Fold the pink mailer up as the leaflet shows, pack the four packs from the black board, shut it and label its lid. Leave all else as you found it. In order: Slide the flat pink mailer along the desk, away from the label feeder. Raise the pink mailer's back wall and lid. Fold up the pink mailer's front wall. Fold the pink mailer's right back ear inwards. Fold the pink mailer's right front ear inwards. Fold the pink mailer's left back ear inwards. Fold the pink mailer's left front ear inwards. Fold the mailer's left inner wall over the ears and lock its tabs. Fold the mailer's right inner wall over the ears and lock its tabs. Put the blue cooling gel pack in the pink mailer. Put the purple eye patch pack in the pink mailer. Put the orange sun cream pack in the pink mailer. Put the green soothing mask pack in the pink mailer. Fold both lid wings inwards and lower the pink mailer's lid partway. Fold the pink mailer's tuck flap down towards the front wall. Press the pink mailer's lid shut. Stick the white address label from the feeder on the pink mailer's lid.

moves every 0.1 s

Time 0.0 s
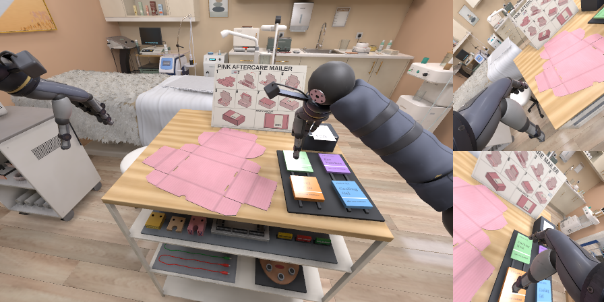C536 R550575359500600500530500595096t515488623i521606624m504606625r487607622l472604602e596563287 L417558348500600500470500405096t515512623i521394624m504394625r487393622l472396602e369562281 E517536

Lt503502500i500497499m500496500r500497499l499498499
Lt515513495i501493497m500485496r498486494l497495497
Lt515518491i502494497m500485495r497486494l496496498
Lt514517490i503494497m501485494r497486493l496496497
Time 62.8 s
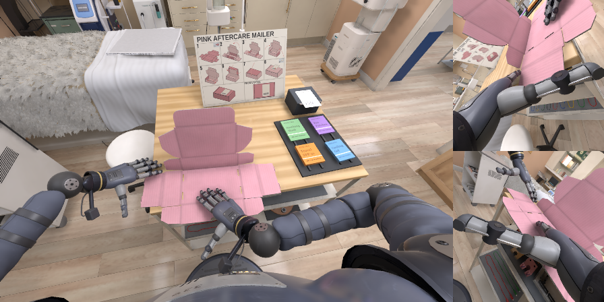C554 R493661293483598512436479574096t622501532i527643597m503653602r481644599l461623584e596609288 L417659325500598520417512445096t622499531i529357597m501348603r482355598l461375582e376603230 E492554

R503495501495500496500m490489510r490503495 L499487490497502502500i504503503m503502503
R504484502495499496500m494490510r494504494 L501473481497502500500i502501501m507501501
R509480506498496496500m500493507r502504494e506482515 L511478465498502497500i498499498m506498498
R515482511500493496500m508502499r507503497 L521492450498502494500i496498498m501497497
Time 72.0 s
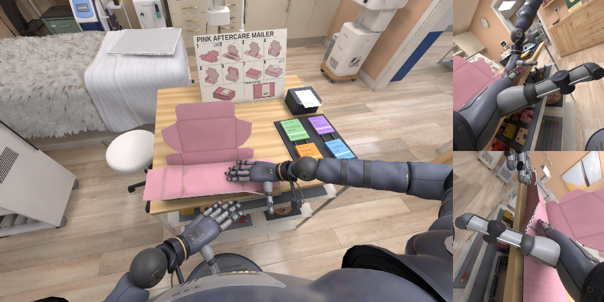C554 R526662327488597521402484515096t623504533i528648591m505657597r484645597l459625583e619582284 L493652279531594517431534436096t622499531i527356597m505347601r482355598l461377585e417622192 E492554

Ri503490512m497489512r493498502e495525488
Ri503492510m496490511e494525487
Rr501499501e493526487
Ri504493509m497491511r506500500e492526486
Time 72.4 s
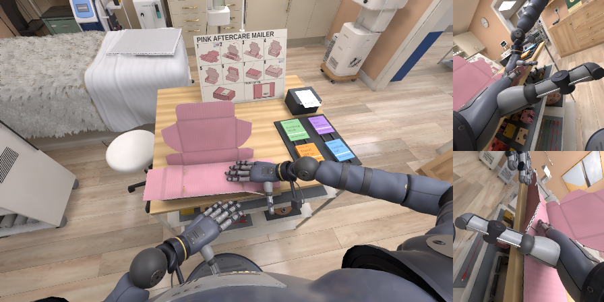C554 R526662327488597521402485514096t623504533i527648591m503657596r479645598l459625583e619590278 L493652279531594517431534436096t622499531i527356597m505347601r482355598l461377585e417622192 E492554

Ri505493508m498491510r509501498e491527486
Ri506494508m499491511r511501498e489528485
R503510498i507495507m500489512e488527485 L498499503501501499500
R504498498i508496505r503499502e491517490 L491494510504506495500
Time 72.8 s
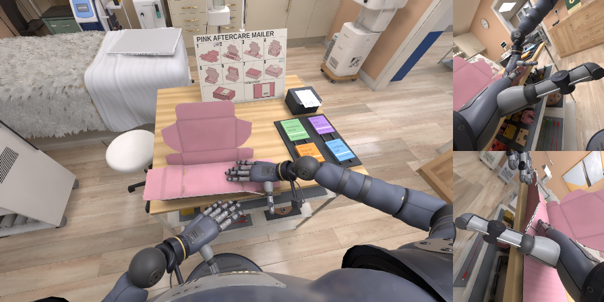C554 R526661327488597520402485514096t623503533i527648591m504658596r489646595l459625583e617599270 L493652279531593517431535436096t622499531i527356597m505347601r482355598l461377585e416622193 E492554

R504485499m501489512r495498503e497504499 L482489520505510493500
R504474500498500493500i505496505m501490511r493499502 L474485530504512497500e449495550
R508470501497500497500i497499502m502494507 L471484537501512503500e459495558
R521477501493499503500i494500500m501502499r497500500 L470485540499512508500e469494561
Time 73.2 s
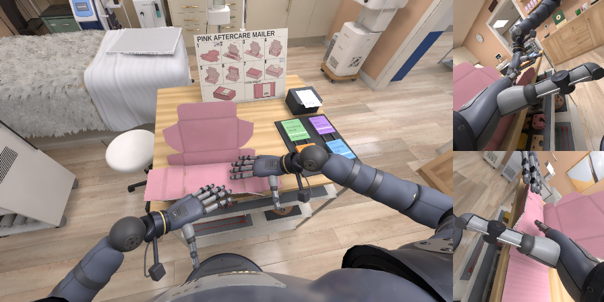C554 R530650325493598516401490514096t623503533i532644596m505647609r483645598l459625583e620596269 L483645293536592515421539452096t622499531i527356597m505347601r482355598l461377585e397620212 E492554

R536487503489499508500i494501499m500505495 L471487541497511512500
R548496508490499509500i497502497m499505494 L471487541497510514500
R553500513493498507500i499504495 L472488539497509514500
R553503519496498503500 L476493534496508514500
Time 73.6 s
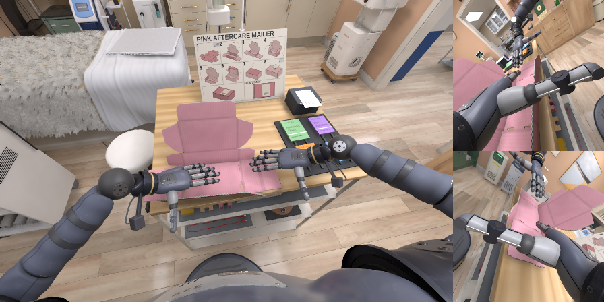C554 R550649329481598503403481513096t623503533i527645595m504652602r482645598l459625583e626586265 L470640310518598507409520463096t622499531i527356597m505347601r482355598l461377585e390617238 E492554

R547505526498498501500i500502497m500501499 L482500527495508515500
R528506539499497500500 L489507519495506515500
R508506551i499498502 L495513513495505516500
R494505557500498499500i499498502 L499517509495504516500
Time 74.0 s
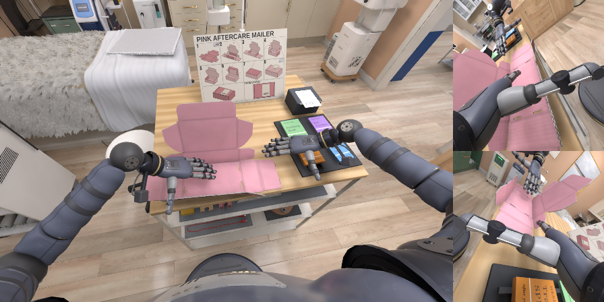C554 R560651346480598502403480511096t623503533i527645595m504653602r482645598l459625583e621591272 L465644317495600499404495472096t622499531i527356597m505347601r482355598l461377585e392614255 E492554

R490504553500498499500i500498502 L499516507496504514500
R493501532i500499501 L499509503498502509500
hold
R500499499501500499500 L500499498500500500500
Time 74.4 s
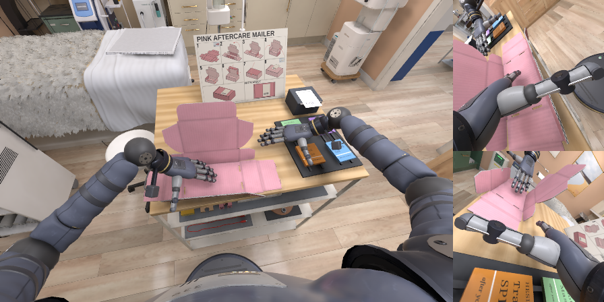C554 R558652357481598501402481509096t623503533i527643596m504653602r482645598l459625583e611596284 L464647318484599496405484474096t622499531i527356597m505347601r482355598l461377585e396614261 E492554

R500499498
L500501500
hold
hold
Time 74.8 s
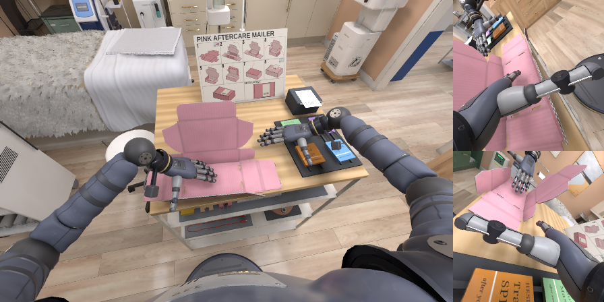C554 R558652357481598501402481509096t623503533i527643596m504653602r482645598l459625583e611596284 L464648318485599496405484474096t622499531i527356597m505347601r482355598l461377585e395614261 E492554

R501500500
hold
hold
hold
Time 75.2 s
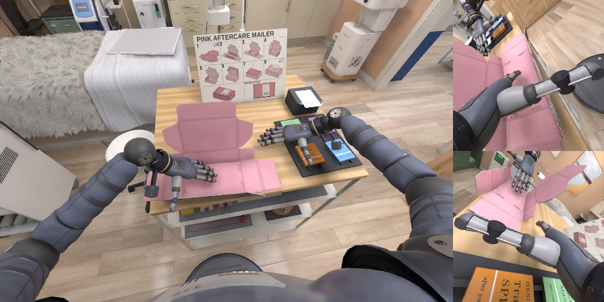C554 R558652358481598501402481509096t623503533i527643596m504653602r482645598l459625583e611596284 L464647318485599496405484474096t622499531i527356597m505347601r482355598l461377585e395614261 E492554

R490506499 L500507499
R480511498 L501514498
R475513497 L501518498
R476512497 L501518499
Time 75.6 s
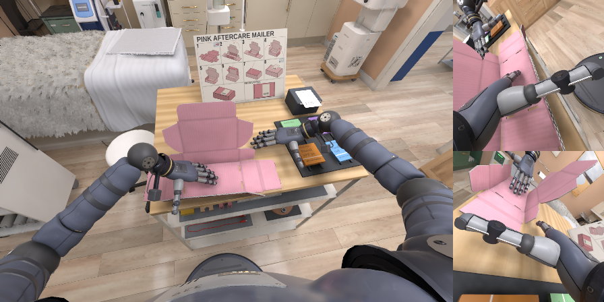C554 R551655357481598501402481509096t623503533i527643596m504653602r482645598l459625583e608599285 L465652318485599496405485474096t622499531i527356597m505345600r482355598l461377585e396615259 E492554

R477512497 L501519498m500502503
R480511495e495505501 L501521497r500500499
R493503486500499500500e508498493 L501519497i500500499m499504506r500499498
R507495476500497500500 L500515498i501500500m500506509
